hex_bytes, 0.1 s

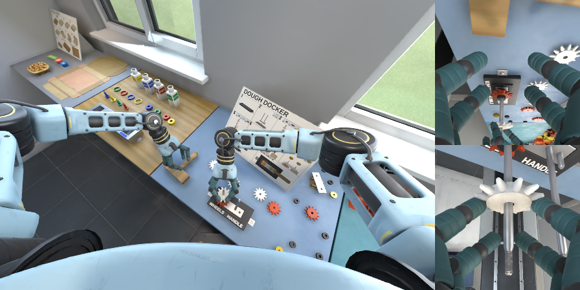R 21 570 162, -5 76 -64, 100 0 -8, 39, tips 19 -26 131, 19 29 131, -19 15 128, -19 -14 128. L -155 583 308, 35 91 -24, 55 0 83, 35, tips 18 26 131, 19 -26 131, -19 -25 131, -19 25 131. Base. Camera 703, 0 83 56, 100 0 0

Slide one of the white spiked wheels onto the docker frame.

871804886800800800C8880081A7F38007DA7F48007EE7F380081E7F3800800800800800800AF4800800800800800800800800800800800800800800800
